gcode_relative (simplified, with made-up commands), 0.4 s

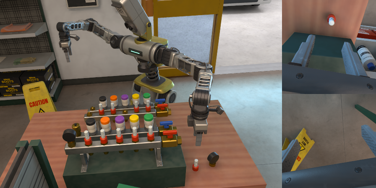R 321 -440 1099, 0 0 -100, 65 76 0, 110. L 411 632 1037, 0 0 -100, 77 63 0, 49. Base. Camera 1109 989 1759, -61 -58 -54, -67 74 -5

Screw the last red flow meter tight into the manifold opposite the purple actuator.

T2 G91 G1 X0.1 Y6.5 Z-78.6 A-0.2 B0.0 C5.2 S49.5
